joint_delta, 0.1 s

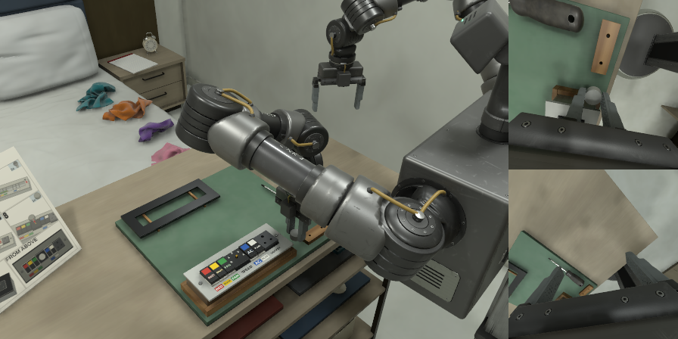R joints 137 19 -130 105 -58 37 -151, 511 -190 251, 0 0 -100, -62 -78 0, 110. L joints 107 15 -112 133 -66 0 110, 375 127 70, 0 0 -100, -100 7 0, 27. Torso joints 686. Base. Camera -124 779 848, 57 -58 -59, -71 -70 0

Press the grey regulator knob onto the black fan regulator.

R500498500498500501500500 L565561516520496572465473 B500500500
